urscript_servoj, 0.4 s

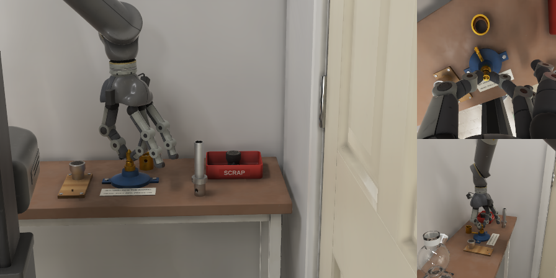R joints -9 46 -48 110 31 54 45, 503 -257 75, -2 -2 -100, -55 -83 3, 7, tips 0 -17 175, 30 95 176, 0 13 177, -30 95 177. Torso joints 747. Camera -972 -257 570, 95 -11 -31, -12 -99 -1
servoj([-0.1501, 0.8029, -0.8405, 1.9152, 0.5425, 0.9357, 0.7853])
rq_move(243)
set_thumb([0.000, -0.017, 0.175])
set_index([0.030, 0.095, 0.176])
set_middle([0.000, 0.013, 0.177])
set_ring([-0.030, 0.095, 0.177])
set_torso([0.747])

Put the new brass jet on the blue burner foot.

servoj([-0.2643, 0.9518, -1.0413, 1.8974, 0.6937, 1.1348, 1.5069])
rq_move(255)
set_thumb([0.000, 0.002, 0.166])
set_index([0.030, 0.094, 0.176])
set_middle([0.000, -0.017, 0.161])
